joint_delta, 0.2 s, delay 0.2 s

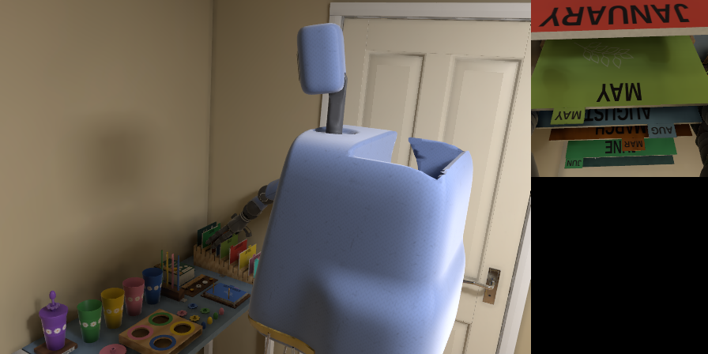R joints 70 70 -103 76 -18 -3 10, 875 -743 139, 64 3 -77, 4 100 7, 149, tips 0 -86 175, 15 78 177, -15 93 176. Torso joints 921. Base. Camera -346 992 1034, 48 -84 -26, -86 -51 6

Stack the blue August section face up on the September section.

R504504502505494499499484t500508501i500479502m500500500
